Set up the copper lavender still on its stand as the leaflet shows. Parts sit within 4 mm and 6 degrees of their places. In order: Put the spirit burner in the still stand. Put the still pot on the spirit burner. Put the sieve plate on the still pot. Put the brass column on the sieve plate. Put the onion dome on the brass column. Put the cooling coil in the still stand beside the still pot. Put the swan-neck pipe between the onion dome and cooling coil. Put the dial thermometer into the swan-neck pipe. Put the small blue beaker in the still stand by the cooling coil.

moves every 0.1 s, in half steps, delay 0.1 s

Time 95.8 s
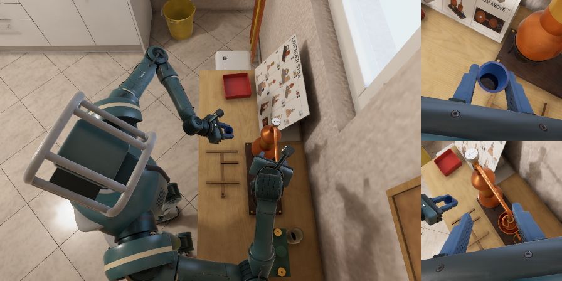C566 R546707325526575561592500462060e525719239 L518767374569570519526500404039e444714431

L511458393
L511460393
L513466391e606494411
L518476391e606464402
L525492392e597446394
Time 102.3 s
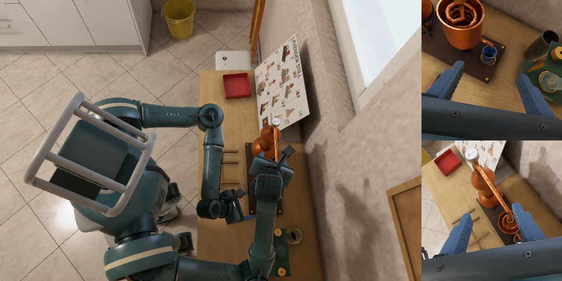C566 R546707325526575561592500462060e525719239 L531763298569571517525499403080e496709363

hold
hold
hold
hold
hold
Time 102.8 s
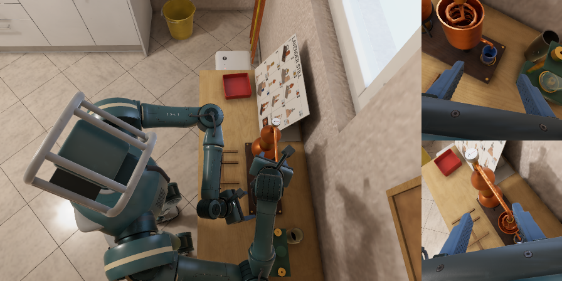C566 R546707325526575561592500462060e525719239 L531763298569571517525499403080e496709363

done
